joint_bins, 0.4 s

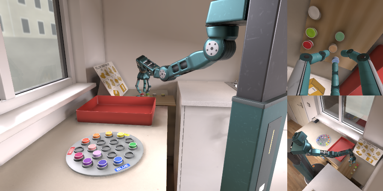R joints -2 59 50 -28 -81 -136, 698 -33 893, -1 0 -100, -71 71 1, 36, tips 0 -27 153, 23 13 152, -23 13 152. Torso joints 584. Base. Camera -394 735 1239, 79 -55 -27, -58 -82 -1

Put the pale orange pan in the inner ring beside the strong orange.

130 129 112 127 142 134 63 128 128 128 128 128 128 128 128 128 128 128 128 128
